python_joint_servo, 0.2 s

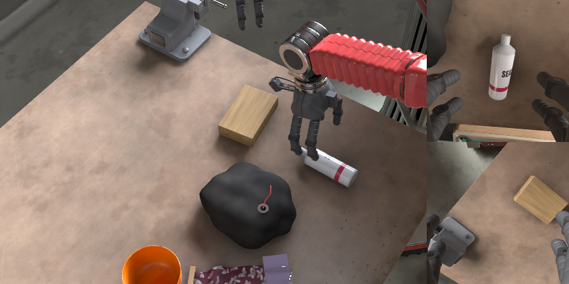R joints 107 10 -88 75 101 -98 -24, 544 8 255, 0 0 -100, 0 100 0, 126, tips 18 -74 147, 18 74 147, -18 74 147, -18 -74 147. L joints 121 52 -126 111 -78 81 -77, 445 302 123, -13 12 -98, -64 -77 -1, 86, tips 18 51 147, 18 -51 147, -18 -51 147, -18 51 147. Torso joints 398. Camera 679 976 1095, -1 -58 -81, -99 14 -8
right.servo_j([1.872, 0.178, -1.530, 1.317, 1.763, -1.702, -0.415])
right.gripper.move(0.126)
right.move_thumb(0.018, -0.074, 0.147)
right.move_index(0.018, 0.074, 0.147)
right.move_middle(-0.018, 0.074, 0.147)
right.move_ring(-0.018, -0.074, 0.147)
left.servo_j([2.114, 0.901, -2.193, 1.942, -1.355, 1.415, -1.352])
left.gripper.move(0.086)
left.move_thumb(0.018, 0.051, 0.147)
left.move_index(0.018, -0.051, 0.147)
left.move_middle(-0.018, -0.051, 0.147)
left.move_ring(-0.018, 0.051, 0.147)
torso.move(0.398)

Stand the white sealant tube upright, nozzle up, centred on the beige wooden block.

left.servo_j([2.066, 0.868, -2.196, 1.941, -1.380, 1.384, -1.395])
left.gripper.move(0.087)
left.move_thumb(0.018, 0.052, 0.147)
left.move_ring(-0.018, 0.051, 0.146)
